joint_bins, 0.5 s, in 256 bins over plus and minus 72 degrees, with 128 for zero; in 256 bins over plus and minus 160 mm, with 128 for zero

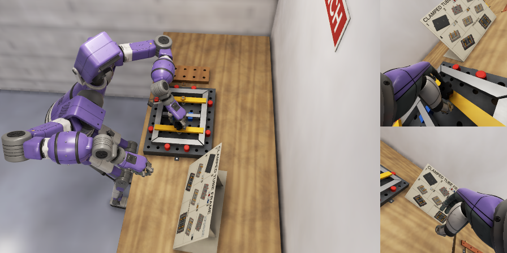R joints 68 134 -30 130 117 -47 16, 350 -380 326, 0 0 -100, 100 0 0, 40, tips 15 19 124, 24 75 126, 7 75 126, -10 41 66. L joints 106 37 -89 128 46 -73 65, 441 5 118, 0 0 -100, -87 49 0, 40, tips 15 -11 124, 14 -89 125, 6 -43 74, -10 -40 66. Torso joints 406. Base. Camera 641 -974 1529, -8 56 -82, 99 10 -2

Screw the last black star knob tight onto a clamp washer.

128 128 128 128 128 128 128 107 128 128 128 128 128 128 128 128 128 128 128 128 128 127 128 126 128 128 127 93 128 127 128 129 134 128 128 128 128 128 128 128 128 128 128 128
